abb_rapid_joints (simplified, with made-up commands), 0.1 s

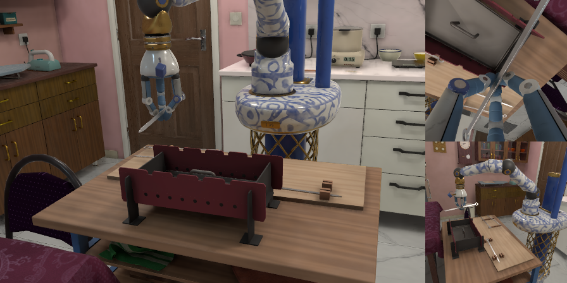R joints -15 51 -50 70 38 75 55, 613 -119 234, 0 0 -100, 1 -100 0, 0, tips 0 -8 146, 6 2 147, -6 2 147. Torso joints 585. Base. Camera 1452 349 482, -88 -36 -32, -37 93 -4
MoveAbsJ [-14.6,50.9,-50.5,70.3,38.2,75.1,55.1], v10, fine, tool0;
g_MoveTo 0.0;
Set_thumb [0.0,-7.9,146.1];
Set_index [5.9,2.2,146.7];
Set_middle [-5.6,2.5,147.0];
Set_torso [585.1];
Set_base [0.0,0.0,0.0];

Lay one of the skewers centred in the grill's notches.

MoveAbsJ [-14.5,51.0,-50.5,70.3,38.2,75.2,55.1], v10, fine, tool0;
Set_thumb [0.0,-4.9,145.1];
Set_index [-0.1,0.2,143.7];
Set_middle [1.4,-0.5,144.0];
